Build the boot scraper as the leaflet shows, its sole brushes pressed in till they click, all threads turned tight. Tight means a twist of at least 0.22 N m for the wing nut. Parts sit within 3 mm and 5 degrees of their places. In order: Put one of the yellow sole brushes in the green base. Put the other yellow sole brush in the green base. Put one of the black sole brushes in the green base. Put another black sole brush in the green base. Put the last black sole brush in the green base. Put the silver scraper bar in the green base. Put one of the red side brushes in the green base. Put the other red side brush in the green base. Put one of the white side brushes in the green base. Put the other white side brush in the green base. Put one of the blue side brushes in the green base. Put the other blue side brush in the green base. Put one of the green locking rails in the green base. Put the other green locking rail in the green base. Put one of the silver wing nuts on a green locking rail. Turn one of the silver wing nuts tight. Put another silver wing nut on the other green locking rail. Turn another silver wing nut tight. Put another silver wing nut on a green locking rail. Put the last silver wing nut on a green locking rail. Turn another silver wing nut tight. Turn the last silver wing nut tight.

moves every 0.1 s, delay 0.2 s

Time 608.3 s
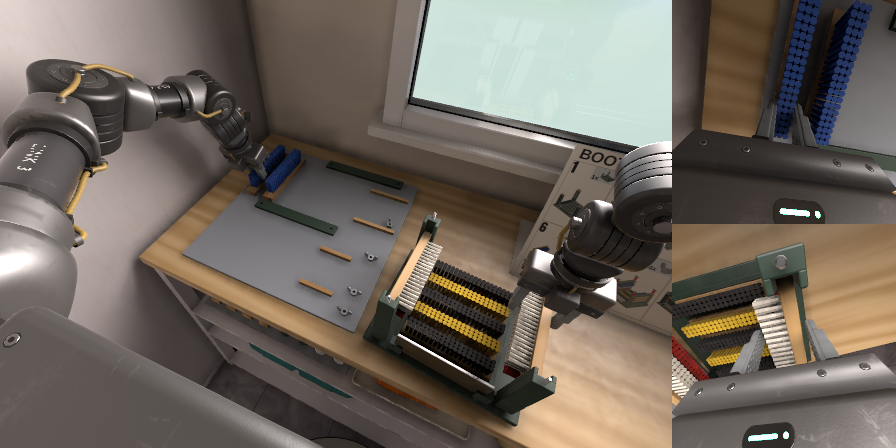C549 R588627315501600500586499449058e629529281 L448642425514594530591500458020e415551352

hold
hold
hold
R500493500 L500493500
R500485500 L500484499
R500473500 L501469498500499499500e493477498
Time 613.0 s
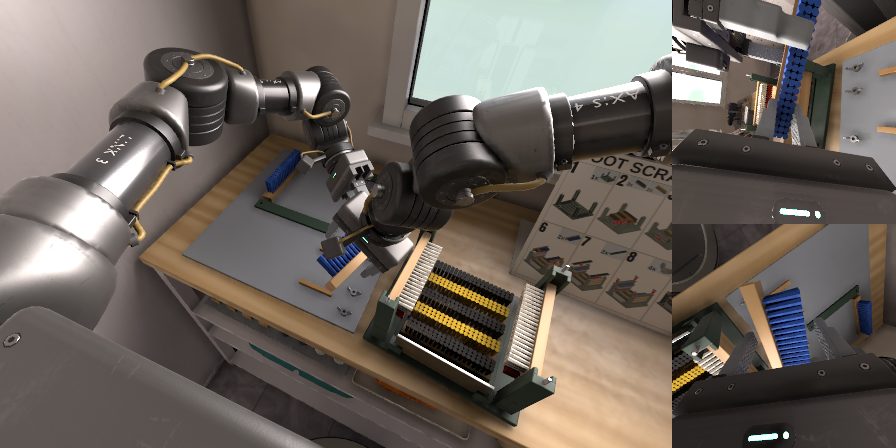C549 R507609334469591528432458560080e582517302 L519607348541540418469591529020e451550357

R500499499500500500460
R500499500500500500490
R500499500500500500490
R500500500500500500490
L501500500
hold
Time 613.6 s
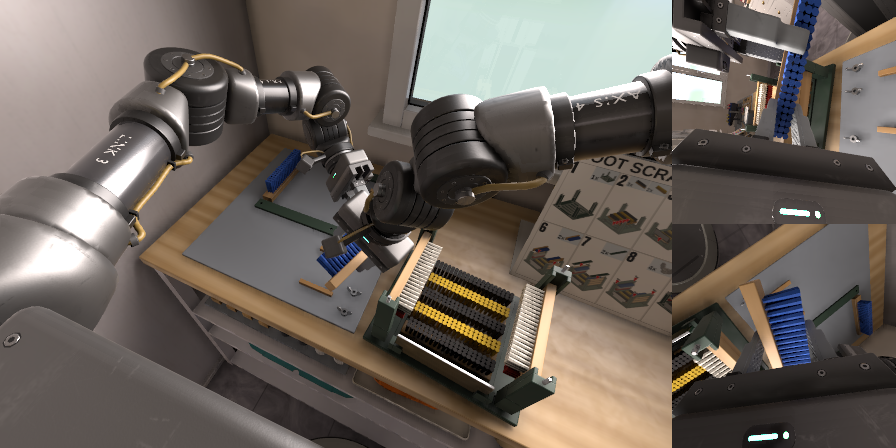C549 R507609334469591528432458561055e582517302 L519607348541540418469591528020e451550357

hold
hold
hold
L500500500500500500521
hold
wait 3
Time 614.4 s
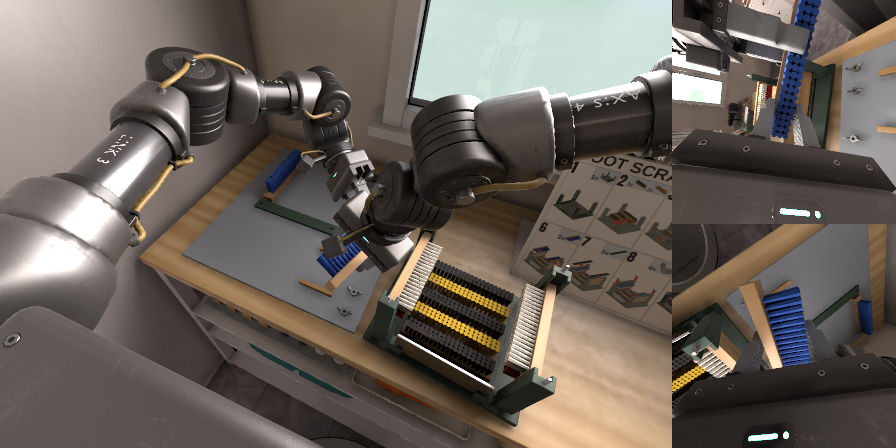C549 R507609334469591528433458561055e582517302 L519607348541540418469591528033e451550357

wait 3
R501500499 L498497505
R502500498 L494494511
R503497497 L490491519501500501500
R504491496500501500500 L486490526502499502497
R506477498497507501500 L481494529506497504500
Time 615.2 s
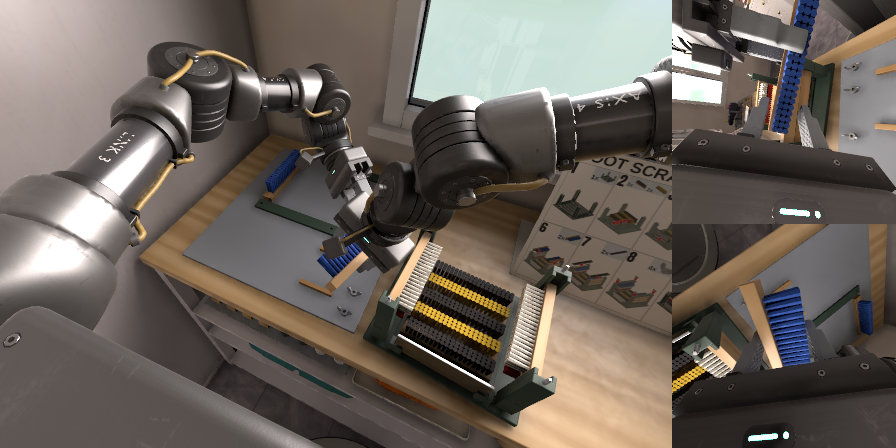C549 R508609334469591528432458561055e583517301 L518606351541540418469591528041e453547356

R509465500493516503500 L477501529509496506500
R513468502488529505500 L474508529513495508500
R518480503484540506500 L474512528515493509500
R522489505482547507500 L473515529517492510500
R522493505483548506500e506499498 L472515529517492510500
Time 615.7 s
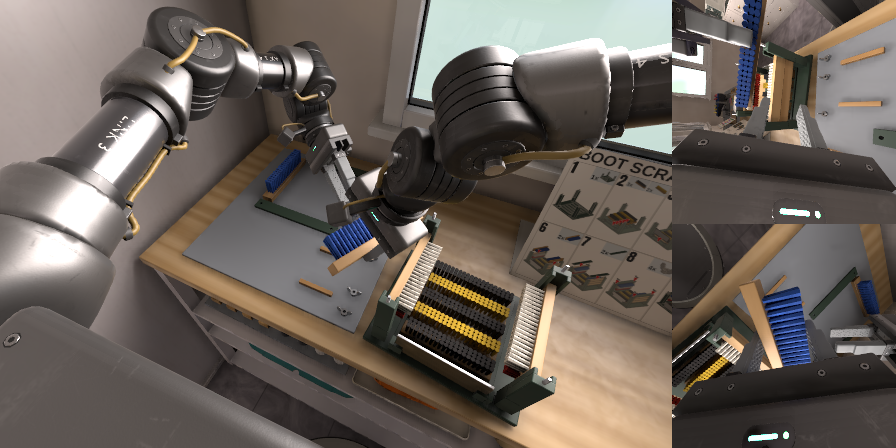C549 R512598334471592526450462578055e586510298 L508605365542553426460584537038e454539356

R521498504484548505500e504501499 L472515529517492510500
R521501504485548504500 L472514528517491509500
R522504504486549503500 L472513529518491509500
R522506504487549502500 L472513529518491509500
R521508504488550501500 L472513530518491509500
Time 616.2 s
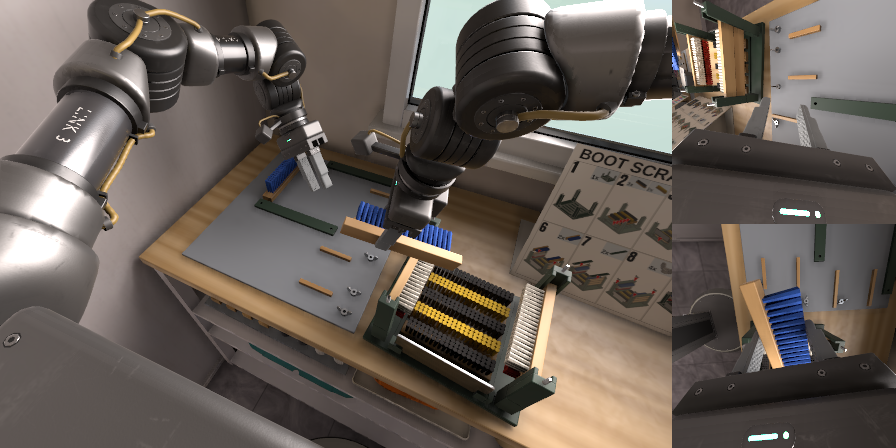C549 R523595336481597518534490594055e589510297 L493613380539579453440561552038e439536356

R521508504489550501500 L471513530517490508500e472497495
R521509503489550500500e498504502 L471512530517490508500
R522508504490549499500e496499501 L471512529518490507500
R522507504492550497500e493494500 L471511529518490507500
R521508504493549496500e493497501 L471511529518491507500
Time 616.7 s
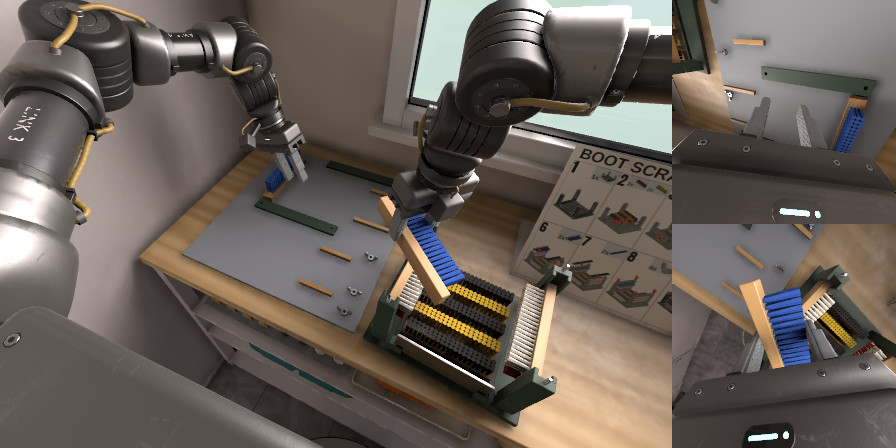C549 R534599338490599508595507531055e591515299 L478620396531594486423533555038e424535354

R518511503495541496500e493500502 L471511529518491507500
R514515502496532497500e495505503 L471512528518490506500
R507516501498518498500 L478513522514492504500
R503515500 L485515515509495503500
R501509500500501500500 L493510508505498502500
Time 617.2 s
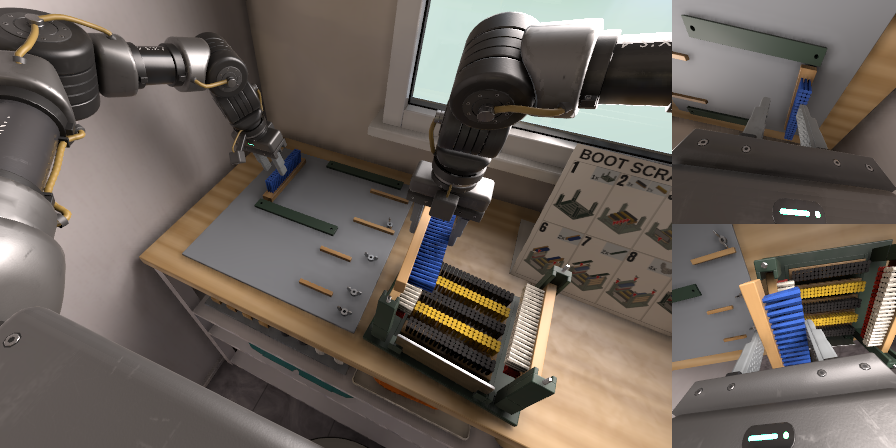C549 R544604340500600500589501454055e587515300 L462626411518596522412506546038e413538351

L498504502
hold
hold
hold
hold
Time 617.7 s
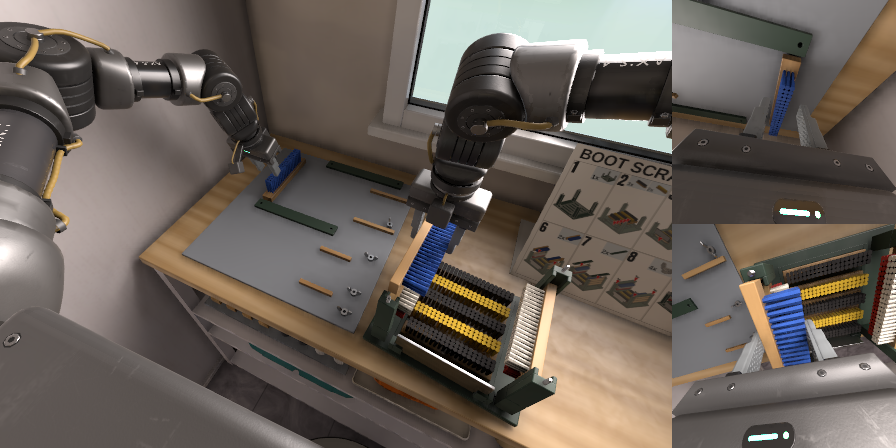C549 R545609340500600499586499448055e587518301 L458630415514594531410500543038e411541351

R500500500 L500501501
R500501499 L501504501
R499502499 L502508502
R499504499 L502512503
R499506500 L503518505
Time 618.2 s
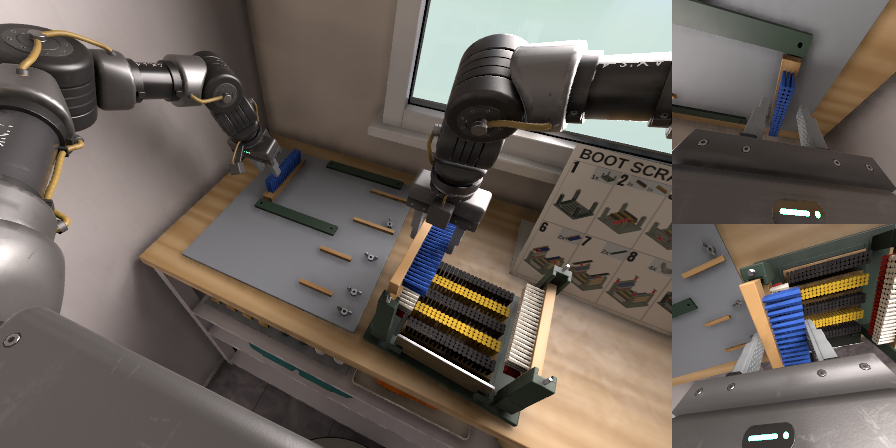C549 R545609340500600500586500448055e587518301 L458631416514594531410500543038e412541351

R500507500 L504522507
R500507500 L504521507
R500506499 L503516505
R500504499 L502509502
R500503499
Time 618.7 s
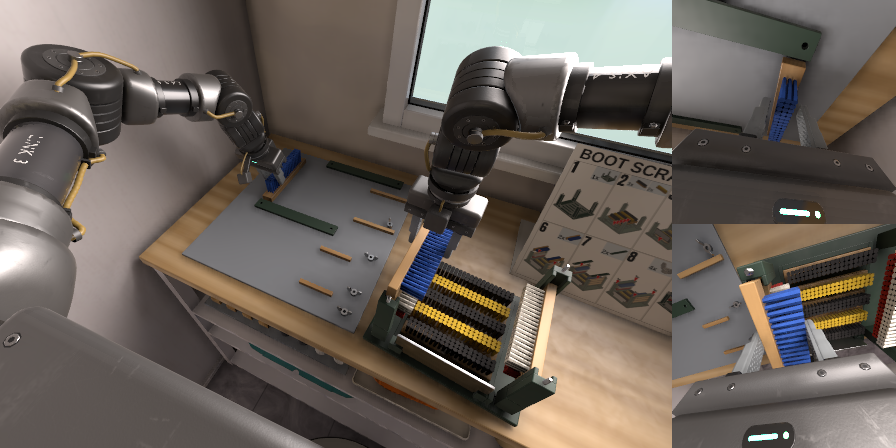C549 R545612340500600500586499448055e587520301 L460641419514594531410500543038e416547352

R500501500
hold
L500499500500500500462
hold
hold
hold
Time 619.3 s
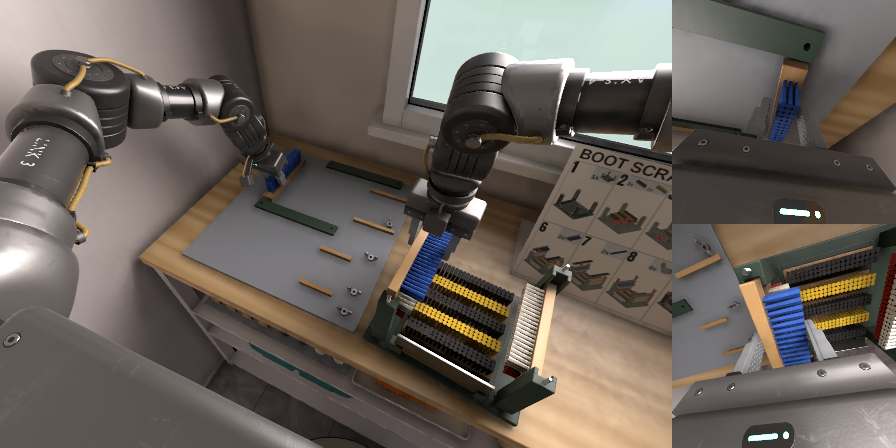C549 R545614340500600499586500448055e587522302 L460642419514594531410500543038e418549353

hold
hold
R500505500
R500510500
R500512499
R500511499
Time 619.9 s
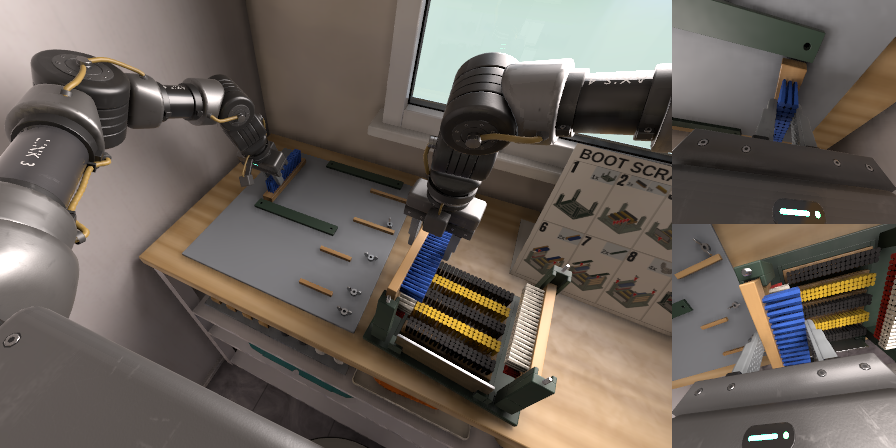C549 R545614340500600500586500448055e587522302 L460642419514594531410500543020e418549353

R500508499
R500504500
R500502500
hold
hold
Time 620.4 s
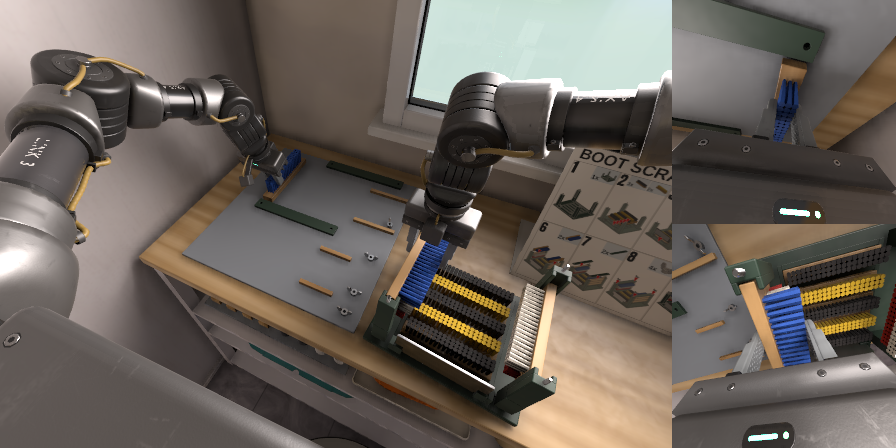C549 R545619340500600500586500448055e587525303 L460642419514594531410500543020e418549353

R500502500500500500513
hold
hold
hold
R500499499
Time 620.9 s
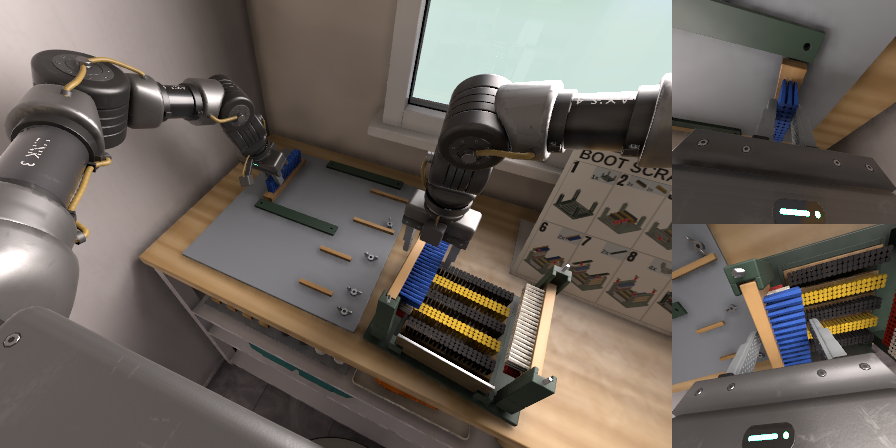C549 R545619340500600500586500448068e588526303 L460642419514594531410500543020e418549353

hold
hold
hold
R500495500 L501485498499501500500
R500488500 L505470495497502499500e496478499
R500477500500501500500 L516463484493506497500
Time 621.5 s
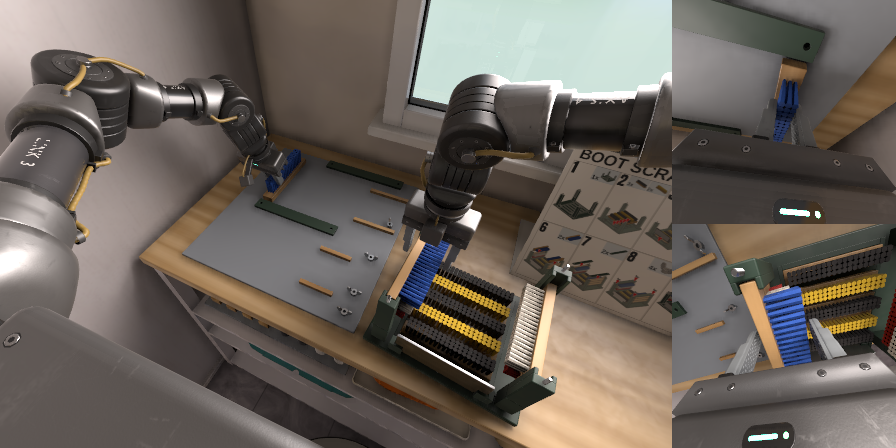C549 R545619340500600500586500448068e588526303 L460642419514594531410500543020e418549353

R500469500501503500512 L527465471487510495500
R500464502504508501500 L536467462483514494500
R499463504507514502500 L540470458481516492500
R499461507511523504500e513477488 L542470456480517490500
R497461509513529506500 L542469456480517489500
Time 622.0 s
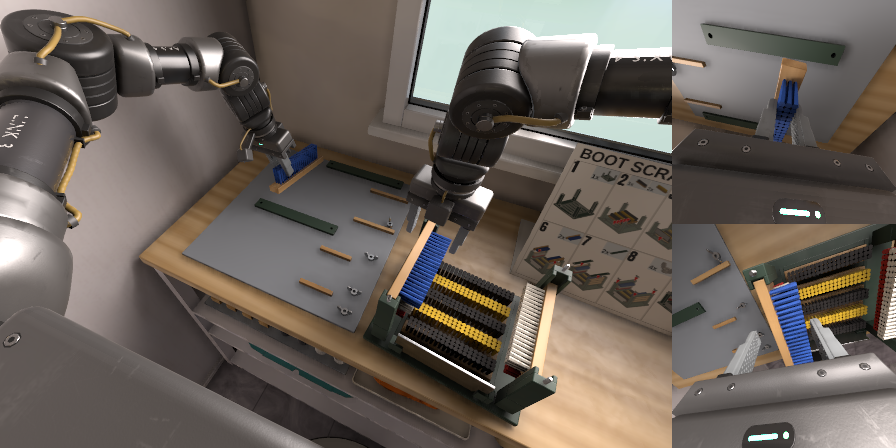C549 R545605341499600504581503442078e589518300 L472624407525596509418516556020e419538353

R496460511515532508500 L542469455480517489500
R497461511515533510500e510476485 L542469455481516488500e525490503
R497465510514531511500e508476485 L541468456481515487500
R497470508512526510500e507483488 L540467455481515486500
R498479506508518508500 L540468456481515485500
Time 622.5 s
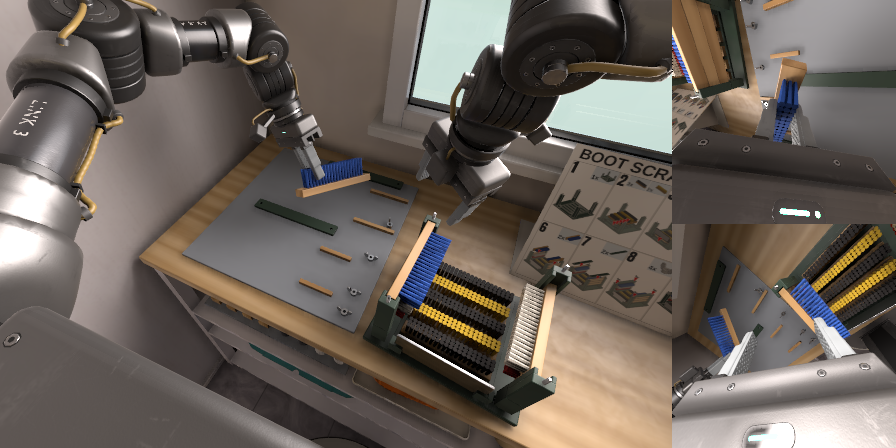C549 R543585346495595530538530412080e596507293 L493609384540586467443551565020e430533354

R499487504505511505500 L541468457481515484500
R500494502502505503500 L541472458482514484500
R500498501 L539475459482513483500
L532481465485510485500
L524487473488507489500
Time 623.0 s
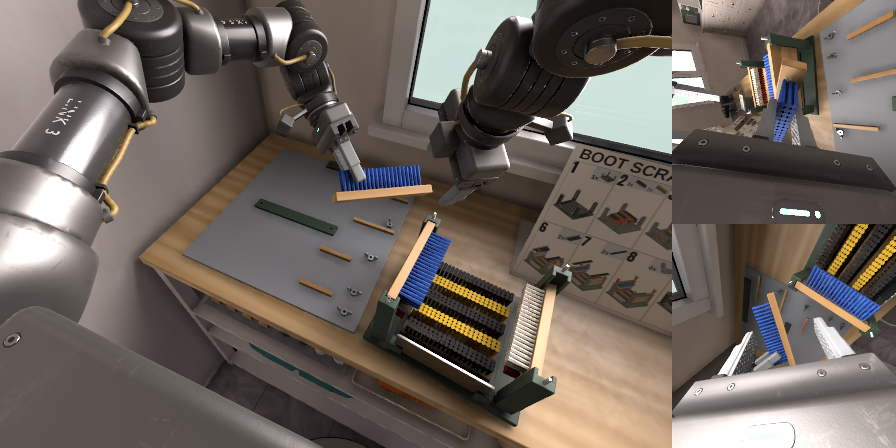C549 R542576348494591542512542410080e598502290 L514593362546557432478582553020e442533356

L513493485493504494500
L504498495497501497500
hold
L500500500
R500501500
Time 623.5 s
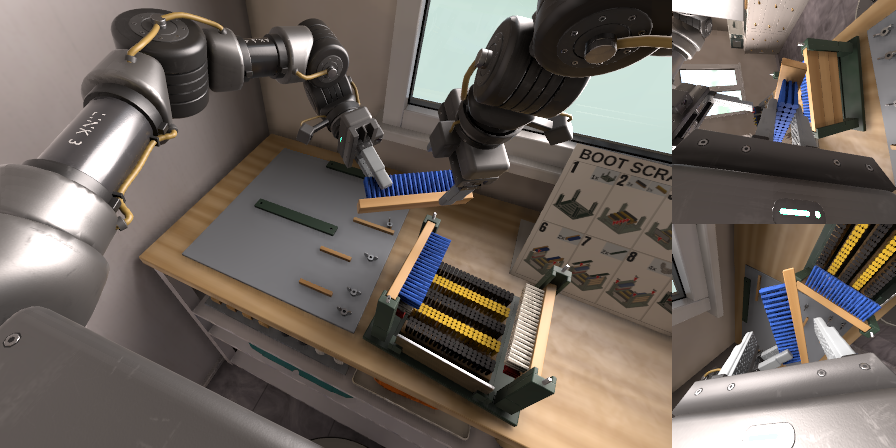C549 R542576348494591542513542410080e598502290 L523588352546539420494591542020e448539356

R500504501 L500499500
R500509503
R499516507
R499522509
R498523510
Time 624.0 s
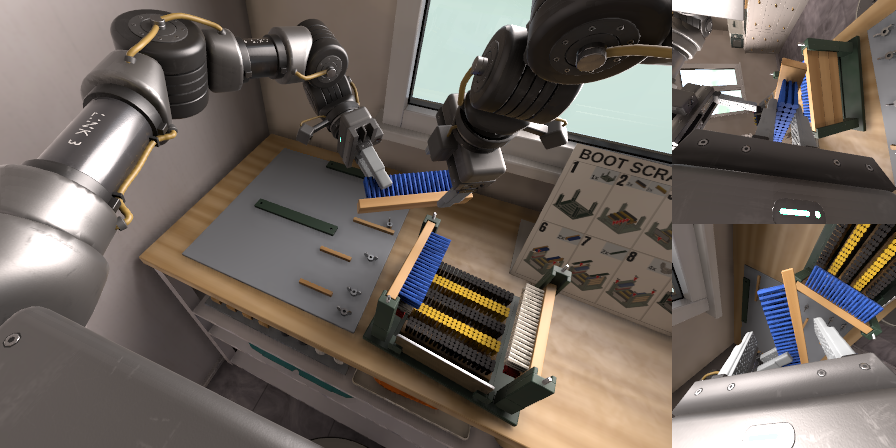C549 R542579349494591541513542410080e598503291 L523588352546540420494591542020e448539357

R498521509
R499515507
R500510504
R500504502
hold
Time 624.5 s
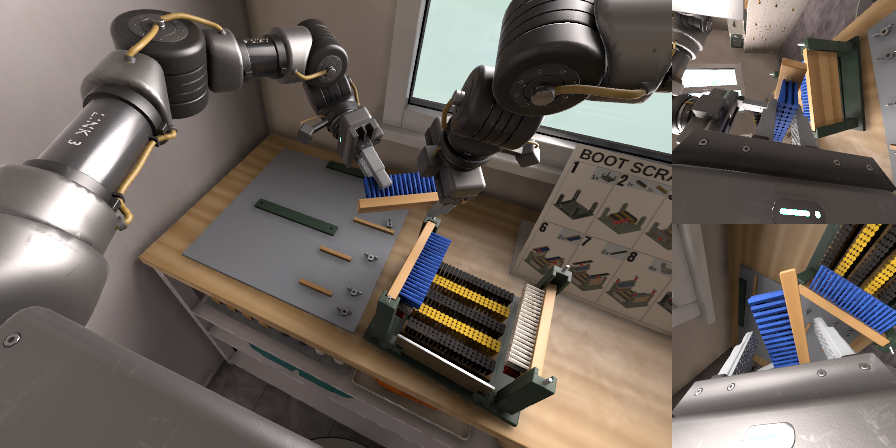C549 R541589354494591541513542410080e596511295 L523588352546540420494591542020e448539356

hold
R500500499500501500460
R500500499500501500460
R500500500500500500460
R500500500500500500460
R500500500500500500490
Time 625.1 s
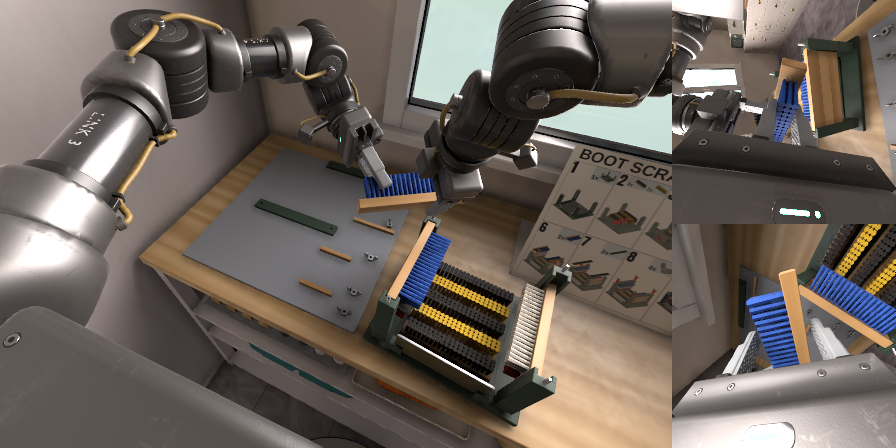C549 R541590354494591542512542410065e596512296 L523588352546540420494591542020e448539356

R500499500500500500490
R500499500500500500490
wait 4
L500500500500500500521
R500500499
hold
hold
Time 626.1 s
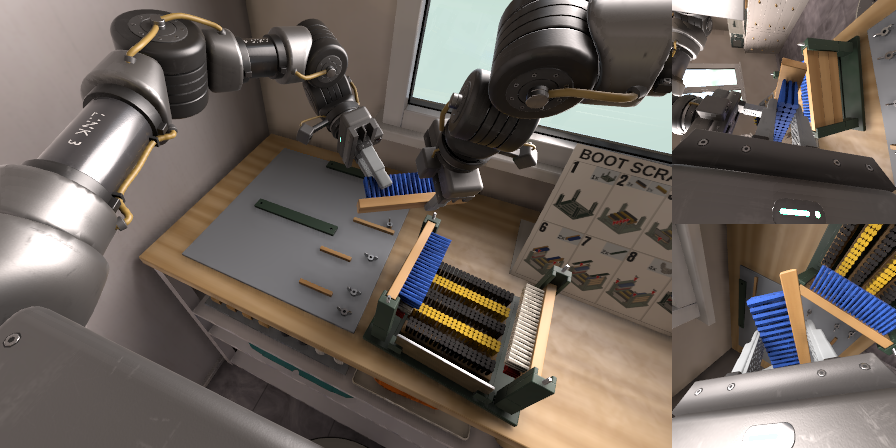C549 R541590354494591541512542410055e596512296 L523588352546539420494591542020e448539356

hold
L500500499
hold
hold
hold
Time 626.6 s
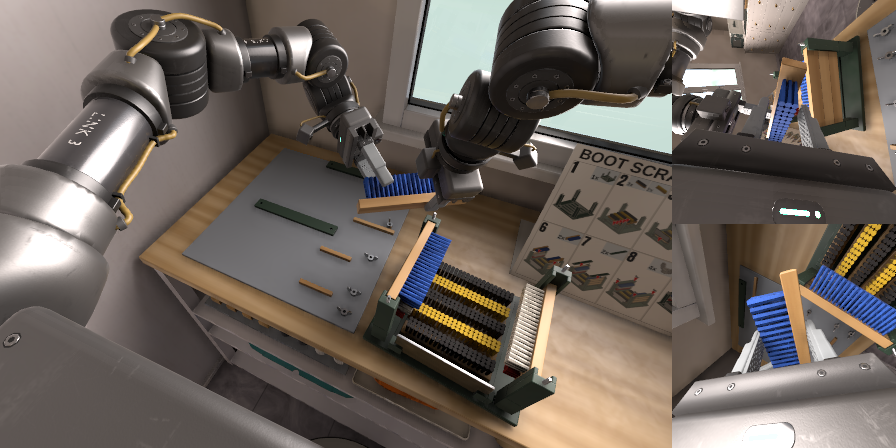C549 R541590354494591542512542410055e596512296 L523588352546540420494591542041e448539356

R500500499 L496496507
R501501498 L492493515501500500507
R504502494499498499500 L485493523503501500500
R508503489498496498500 L479497528506502500500
R517505482496491496500e515496492 L473508530513504500500
R527507475494486494500e523494487 L469521527520506500500
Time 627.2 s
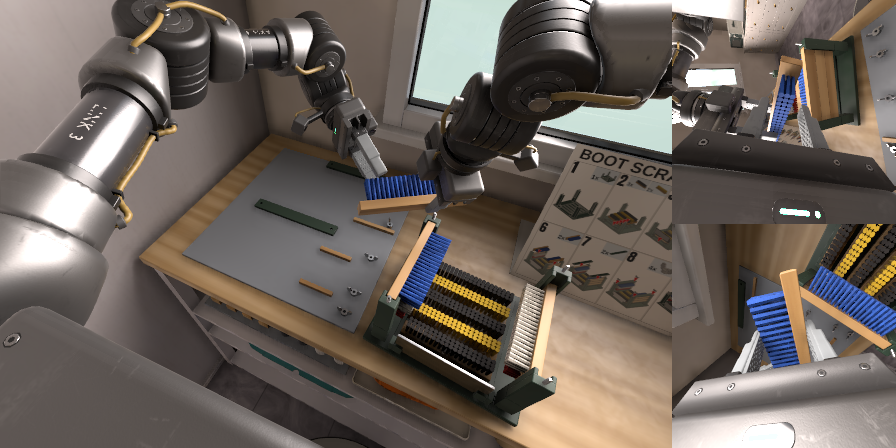C549 R542591353494591541513541410055e597512295 L520586358545541421494590543045e450534356

R536509469492481492500 L465531524525508500500
R541511465490478491500 L463537524527510500500
R543511464489477492500 L463538524527511501500
R543510464488477493500 L464538525527512502500
R543510464488477493500e526497480 L464537525527513504500e489497500
